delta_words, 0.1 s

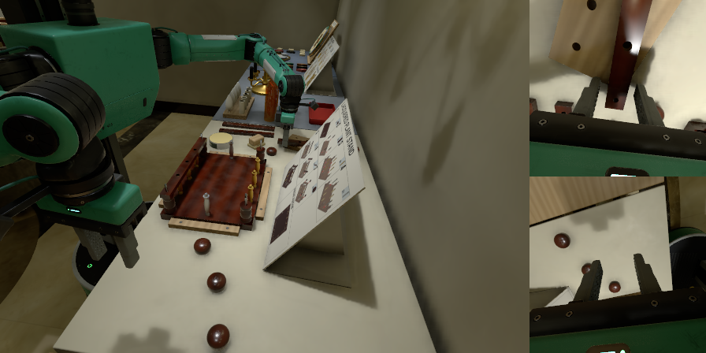R -199 325 246, 0 100 0, -98 0 21, 43. L 107 485 921, 0 100 -1, -13 -1 -99, 46. Base. Camera 514, 3 58 81, 100 -5 0

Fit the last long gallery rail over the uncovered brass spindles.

R right 0 L right 8 up 10 B500500500
